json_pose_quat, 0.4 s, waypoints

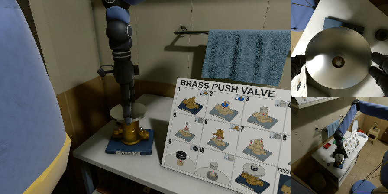R 605 17 957, 1 -3 -100, 90 43 -1, 127, tips 0 -78 177, 15 71 178, -15 71 178. Camera 69 -281 1276, 84 36 -42, 37 -93 -4
{"arm": {"position": [0.605, 0.017, 0.957], "rotation": [0.010, 0.533, 0.846, -0.011], "gripper": 0.127, "thumb": [0.000, -0.078, 0.177], "index": [0.015, 0.071, 0.178], "middle": [-0.015, 0.071, 0.178]}}

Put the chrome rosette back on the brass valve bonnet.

{"arm": {"position": [0.606, 0.016, 0.950], "rotation": [0.010, 0.533, 0.846, -0.004], "gripper": 0.112, "thumb": [0.000, -0.058, 0.179], "index": [0.015, 0.054, 0.179], "middle": [-0.015, 0.056, 0.180]}}
